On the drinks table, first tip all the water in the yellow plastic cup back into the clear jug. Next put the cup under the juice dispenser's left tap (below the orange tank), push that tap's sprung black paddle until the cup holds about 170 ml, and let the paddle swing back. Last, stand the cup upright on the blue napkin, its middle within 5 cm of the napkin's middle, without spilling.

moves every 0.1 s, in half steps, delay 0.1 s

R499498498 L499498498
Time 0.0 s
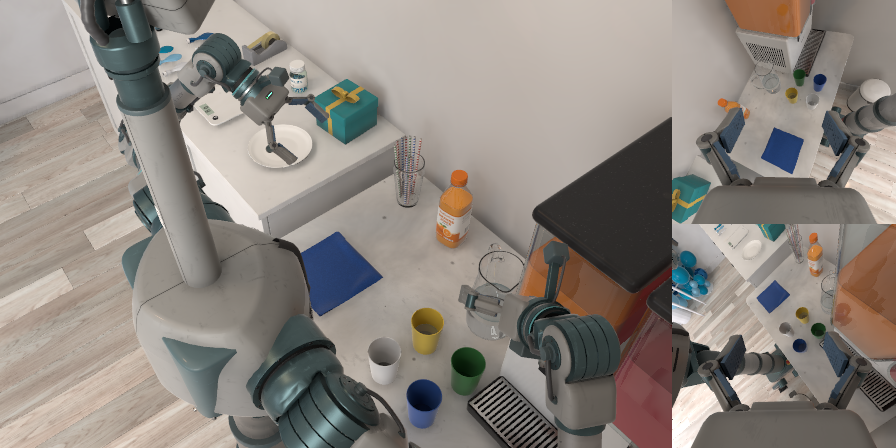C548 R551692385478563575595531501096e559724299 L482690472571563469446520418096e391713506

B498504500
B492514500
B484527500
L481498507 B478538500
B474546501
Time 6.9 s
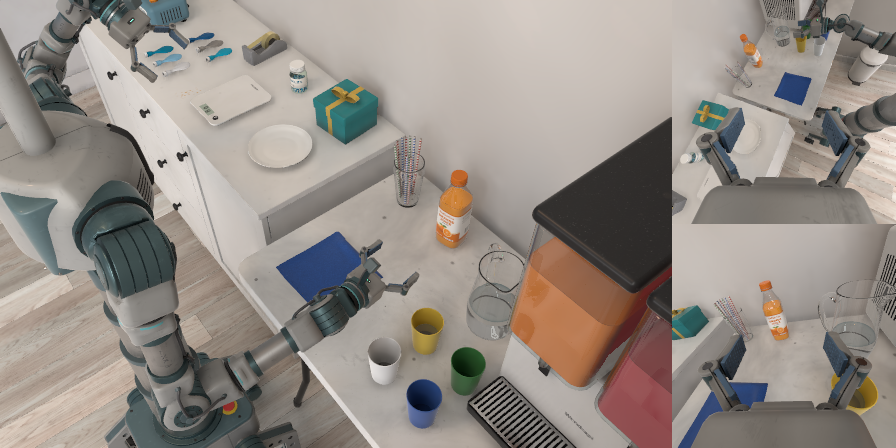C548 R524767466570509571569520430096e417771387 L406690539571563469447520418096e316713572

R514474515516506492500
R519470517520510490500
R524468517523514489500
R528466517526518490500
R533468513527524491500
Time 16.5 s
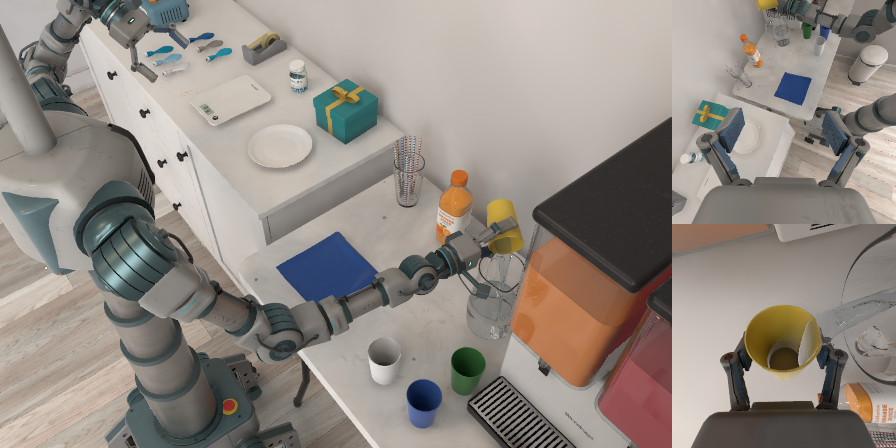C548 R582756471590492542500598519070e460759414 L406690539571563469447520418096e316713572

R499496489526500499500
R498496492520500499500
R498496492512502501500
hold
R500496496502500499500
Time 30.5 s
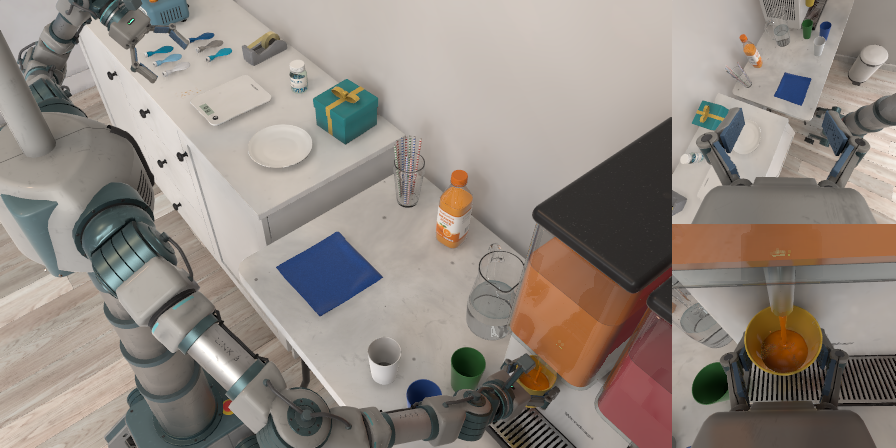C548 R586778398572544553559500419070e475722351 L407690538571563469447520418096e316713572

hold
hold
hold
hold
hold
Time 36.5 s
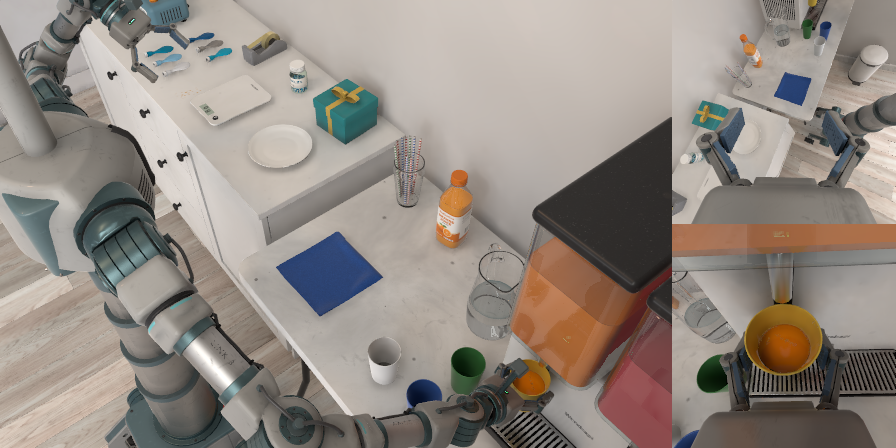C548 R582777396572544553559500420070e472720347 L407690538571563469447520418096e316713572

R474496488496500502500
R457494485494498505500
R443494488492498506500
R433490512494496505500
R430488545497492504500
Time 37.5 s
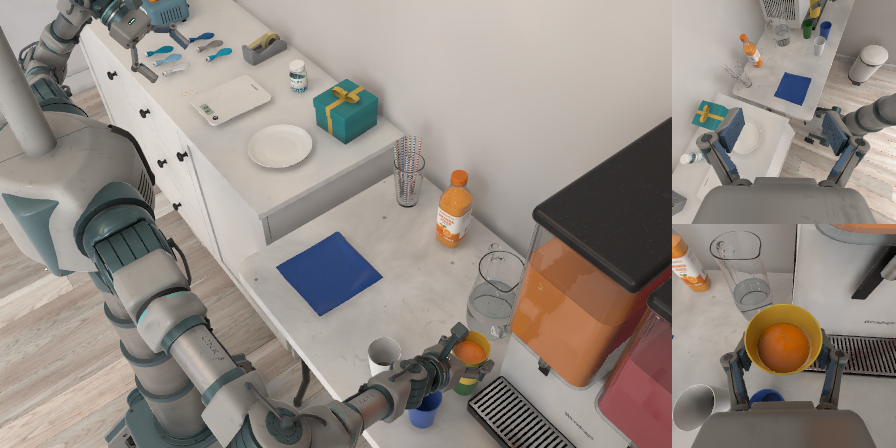C548 R555775413565551556566497425070e469704337 L407690538571563469447520418096e316713572

R436490588502488499500e508516512
R436494588502488499500e512520516
R440492591500488500500e514524520
R440494591501488502500e515532526
R441494589500488500500e516532528
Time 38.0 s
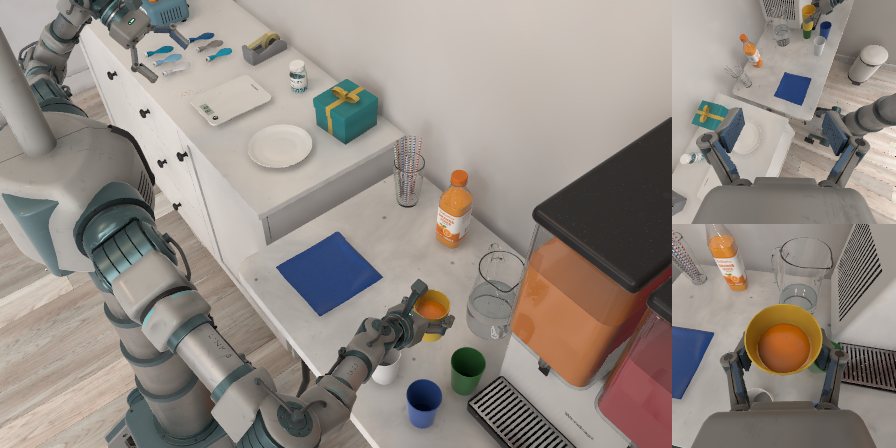C548 R537774440558551563575498433070e473710342 L407690538571563469447520418096e316713572

R438496588502488499500
R438498588502486499500
R434502585500486500500
R432504584500484500500
R430506580501484502500
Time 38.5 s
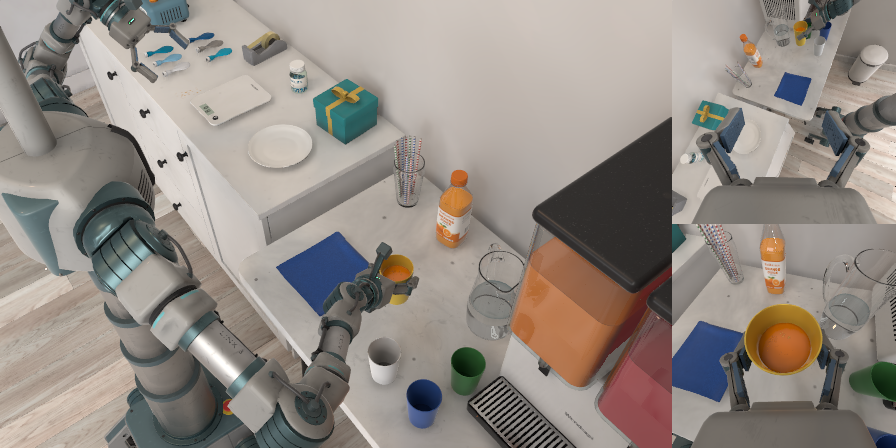C548 R519776464550551570583497444070e477721352 L407690538571563469447520418096e316713572

R429508579503482501500
R426512578502482499500
R426514573500482500500
R426514571500482500500
R427516570500482500500
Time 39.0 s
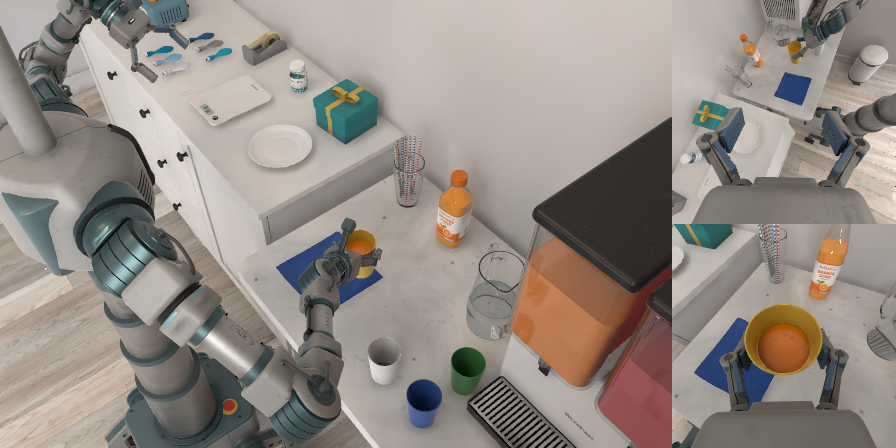C548 R500780486537551578591498458070e478733366 L407690539571563469447520418096e316713572

R435524563500484500500
R446532553500488500500
R459540540500492500500
R467544529501494502500
R476552518501496502500e473538526
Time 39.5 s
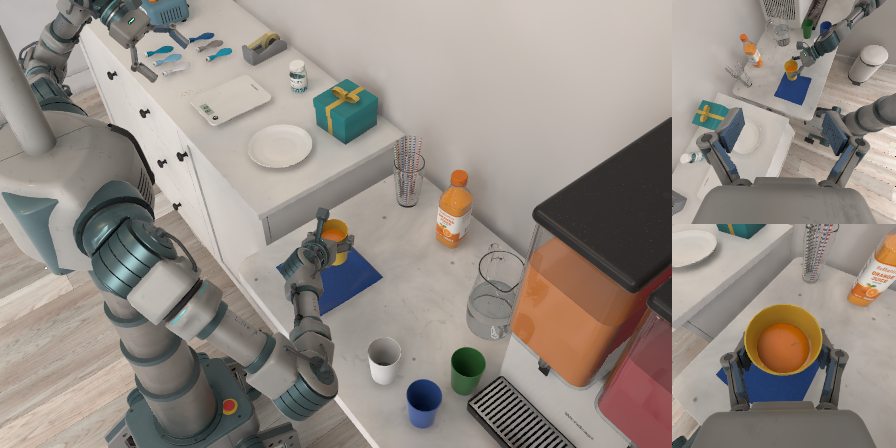C548 R487789499529551581594497467070e477741377 L406690539571563469447520418096e316713572

R482556513500498500500
R486556511
R487554511
R490542507
R493526503
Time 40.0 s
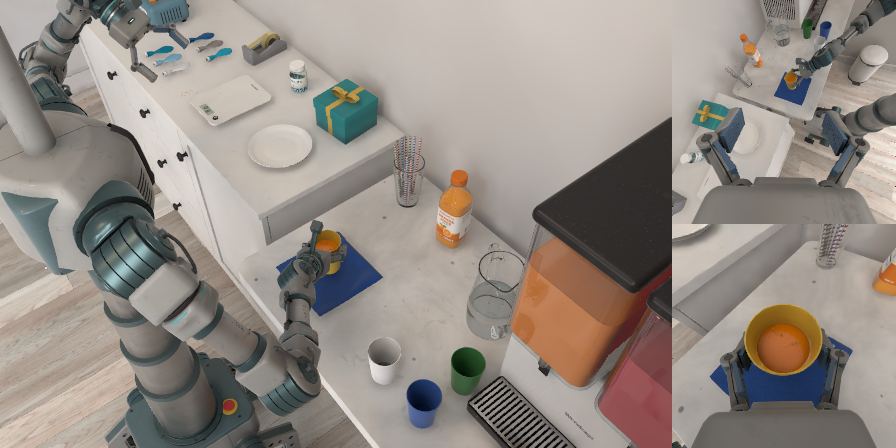C548 R483805504528551581595498469070e469751383 L406690539571563469447520418096e316713572

R497510499
hold
hold
hold
hold
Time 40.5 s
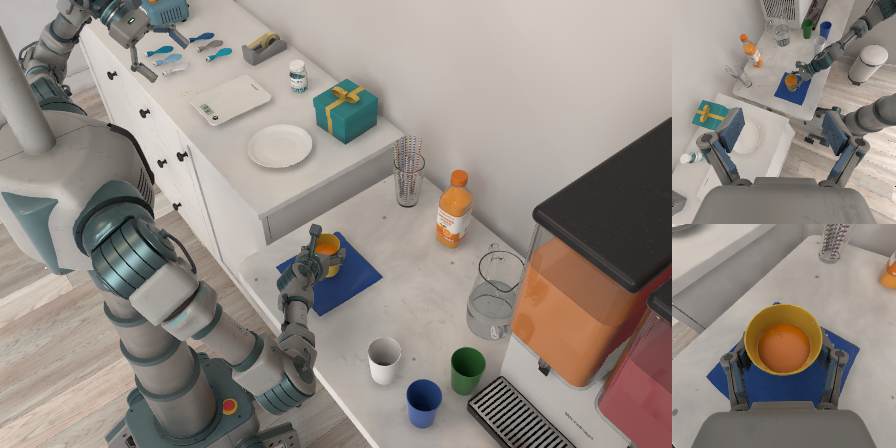C548 R483808504528551581595498469070e467753385 L406690539571563469447520418096e316713572

hold
R500496496
R502496495
hold
hold
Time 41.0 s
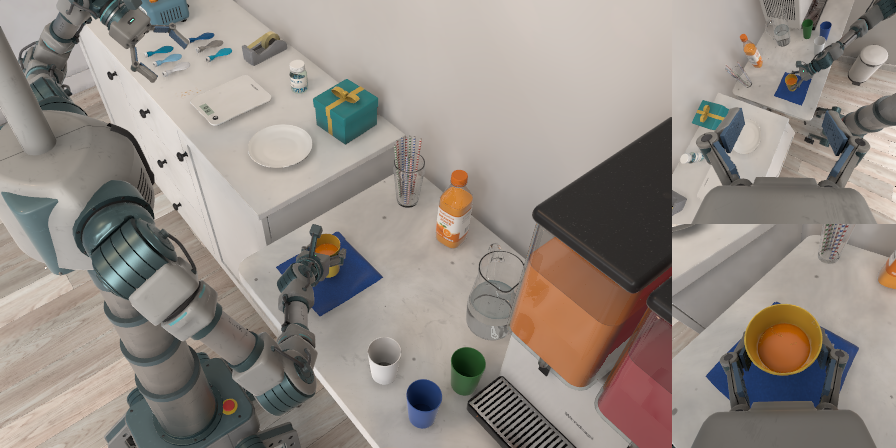C548 R483808504528551581595498469070e467753384 L406690539571563469447520418096e316713572

hold
hold
hold
hold
hold
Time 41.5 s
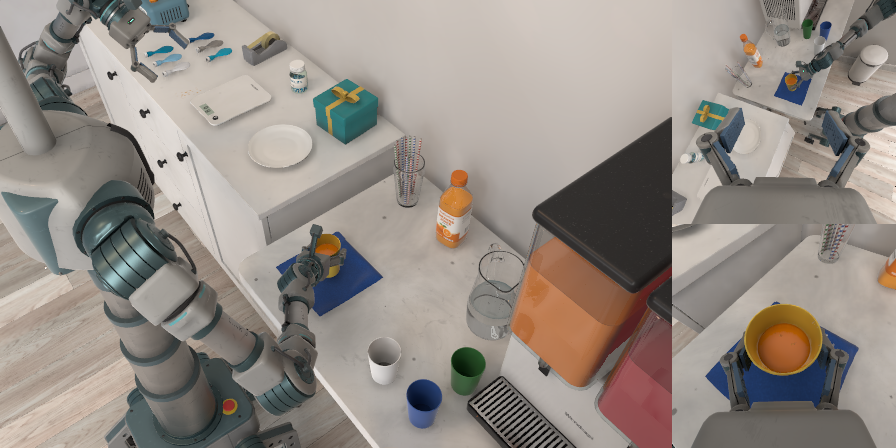C548 R483808504528551581595498469070e467753384 L406690539571563469447520418096e316713572

hold
hold
hold
R499500498
R499504498
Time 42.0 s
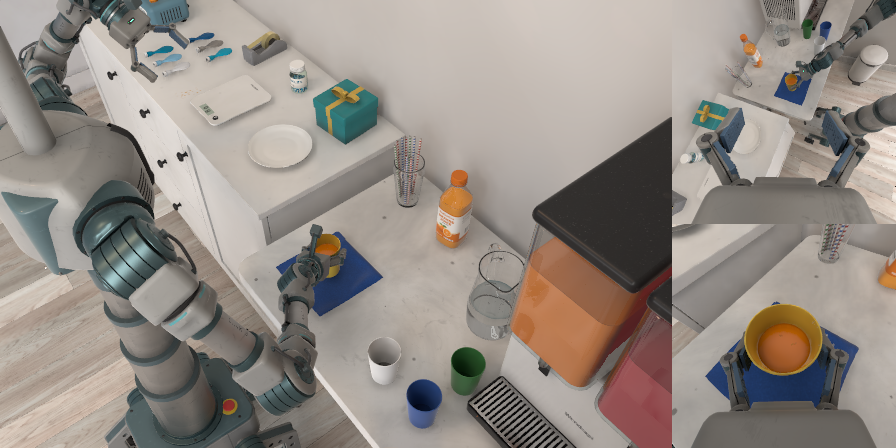C548 R483808504528551581595498469070e467753384 L406690539571563469447520418096e316713572

R500506496
R500504496
R499504498
R499506498
R499506498
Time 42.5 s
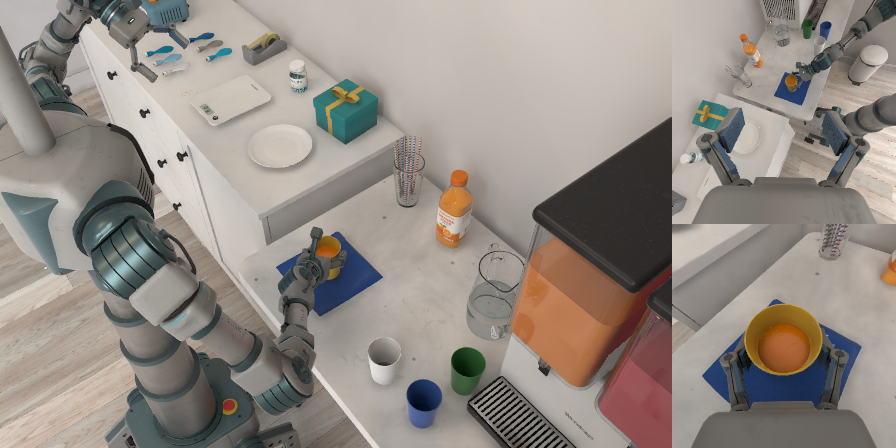C548 R483810504528551581595498469070e466754385 L406690539571563469447520418096e316713572

R498496496
hold
hold
hold
hold
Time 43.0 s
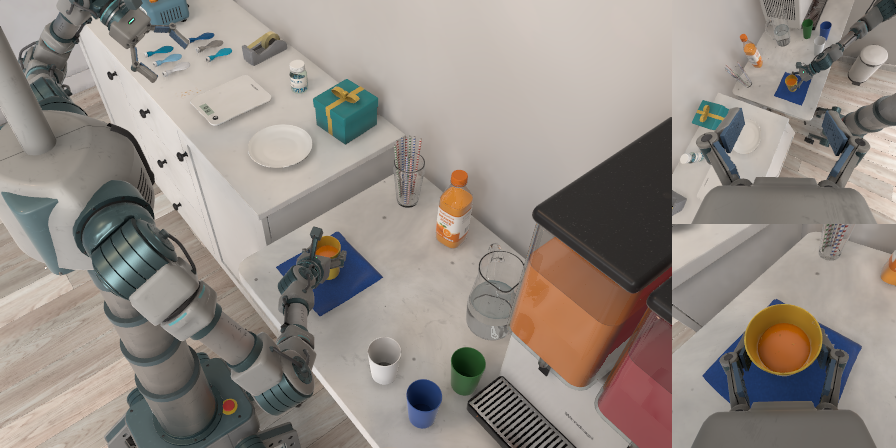C548 R483810504528551581595498469070e466754385 L406690539571563469447520418096e316713572

hold
hold
R501498497500500500526
hold
hold
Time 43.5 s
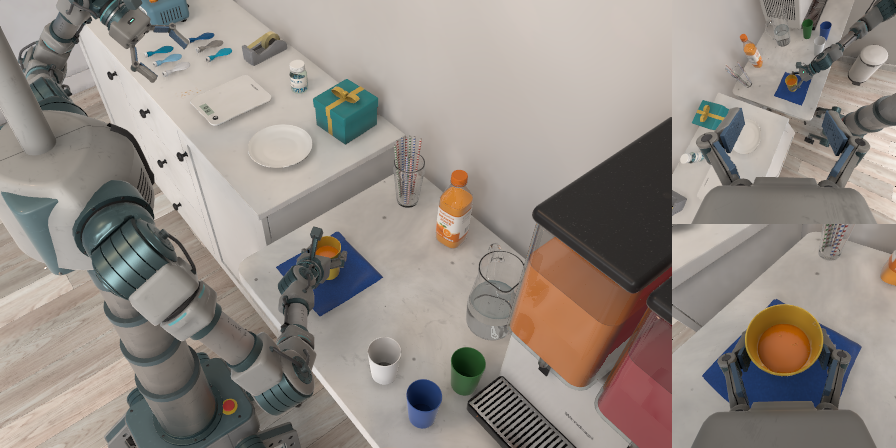C548 R483810504528551581595498469079e466754385 L406690539571563469447520418096e316713572

hold
R498496496
R496488491
R495478485
R492464475
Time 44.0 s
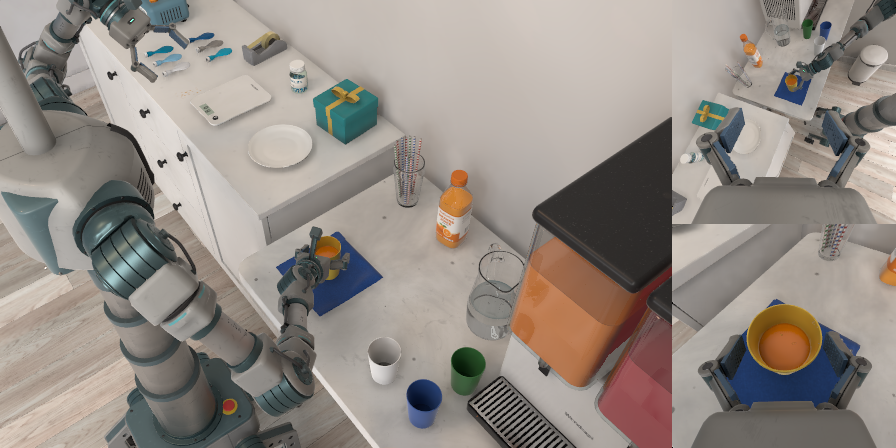C548 R482809503528551581595498469096e466753384 L406690539571563469447520418096e316713572

R491450467
R491440467
R491430471
R493416477
R496404482
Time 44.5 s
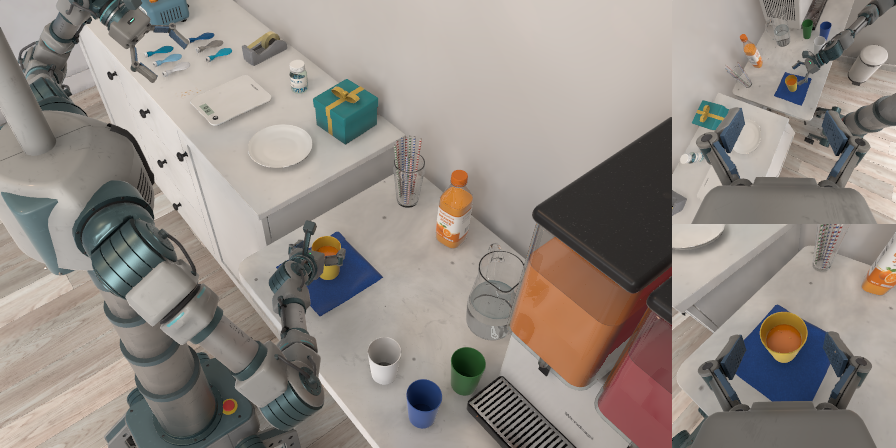C548 R480793495528551581595498468096e471746375 L406690539571563469447520418096e316713572

R496408487
R497420488
R498442492
R499464494
R498482496
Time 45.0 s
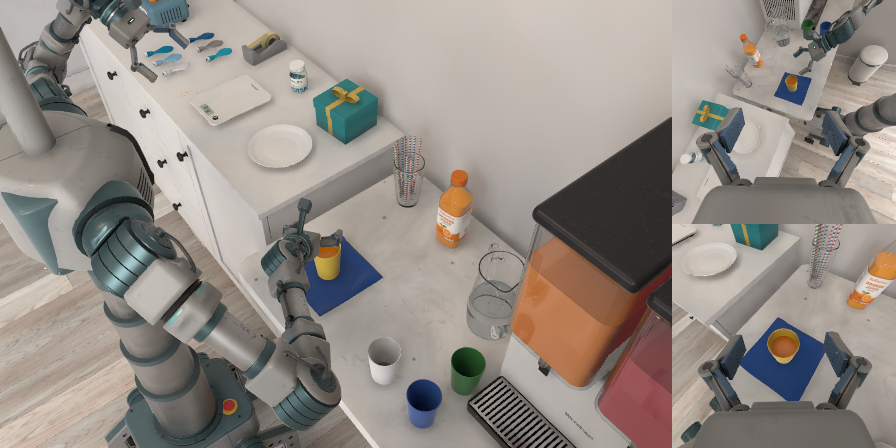C548 R479774492528552581595498469096e478736370 L406690539571563469447520418096e316713572

hold
hold
hold
hold
hold
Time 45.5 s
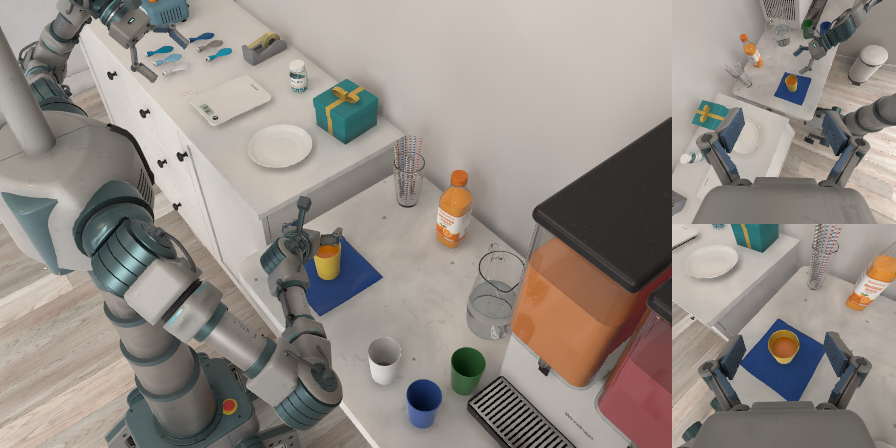C548 R479772492528552581595498469096e479735370 L406690539571563469447520418096e316713572

hold
hold
hold
hold
hold
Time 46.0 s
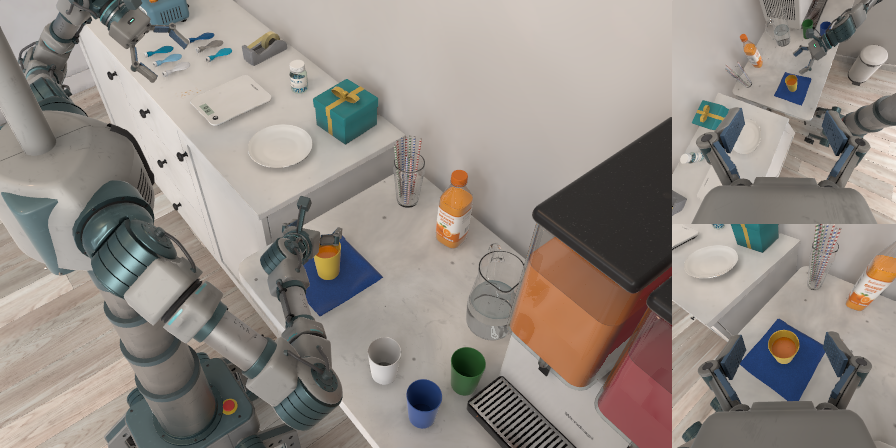C548 R479772492528551581595498469096e479735370 L406690539571563469447520418096e316713572

hold
hold
hold
hold
hold
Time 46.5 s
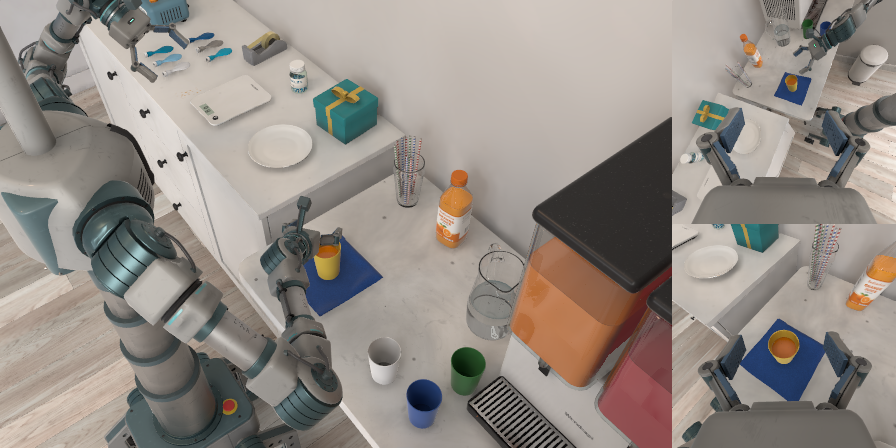C548 R479772492528551581595498469096e479735370 L406690539571563469447520418096e316713572

hold
hold
hold
hold
hold
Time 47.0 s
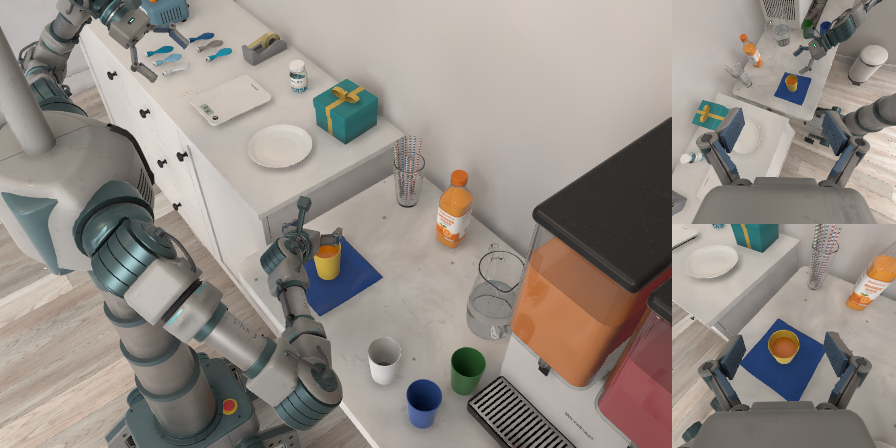C548 R479772492528551581595498469096e479735370 L406690539571563469447520418096e316713572

hold
hold
hold
hold
hold
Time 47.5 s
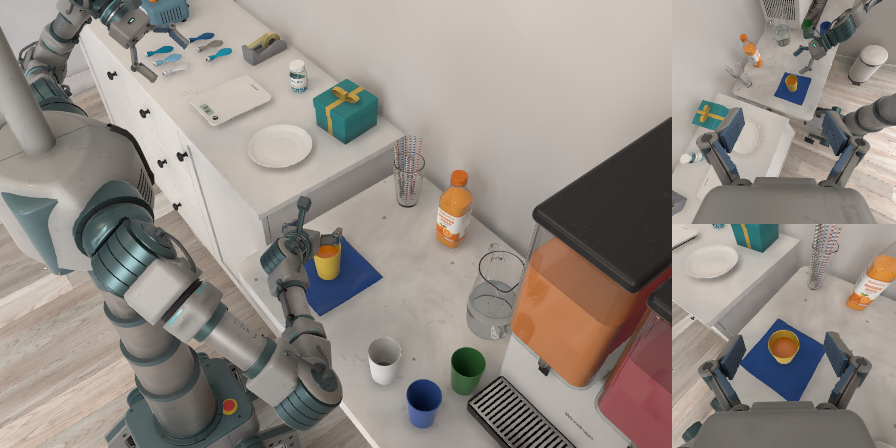C548 R479772492528551581595498469096e479735370 L406690539571563469447520418096e316713572

hold
hold
hold
hold
hold
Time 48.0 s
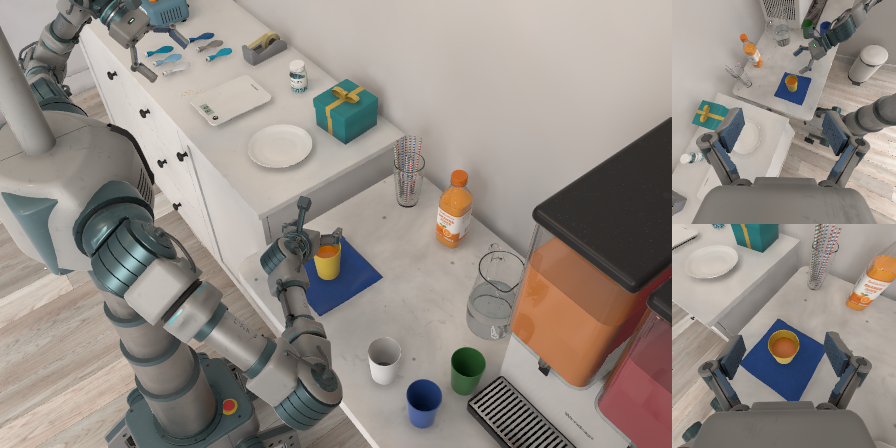C548 R479772492528551581595498469096e479735370 L406690539571563469447520418096e316713572

hold
hold
hold
hold
hold
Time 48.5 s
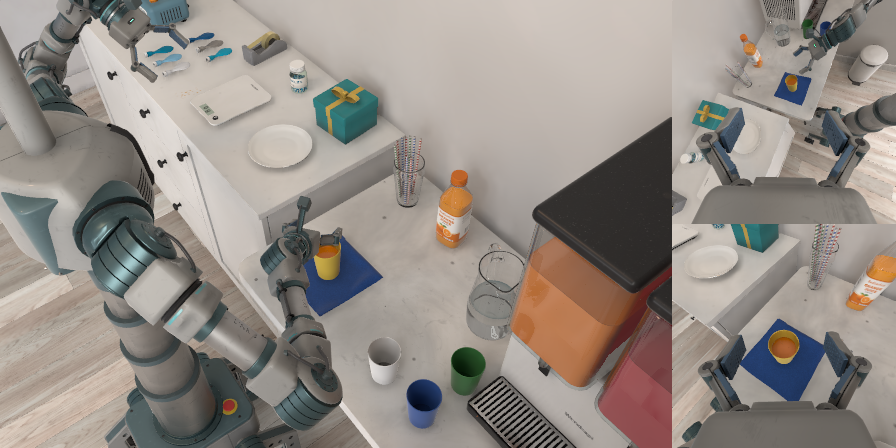C548 R479772492528551581595498469096e479735370 L406690539571563469447520418096e316713572

hold
hold
hold
hold
hold
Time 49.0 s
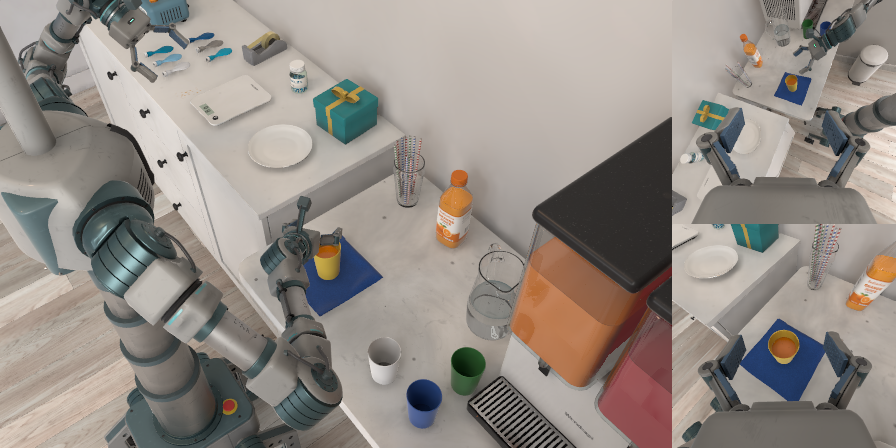C548 R479772492528551581595498469096e479735370 L406690539571563469447520418096e316713572

hold
hold
hold
hold
hold
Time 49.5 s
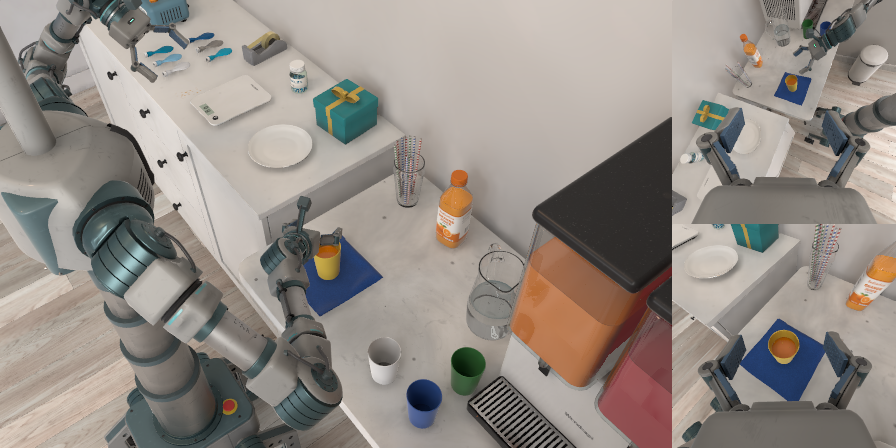C548 R479772492528551581595498469096e479735370 L406690539571563469447520418096e316713572

hold
hold
hold
hold
hold
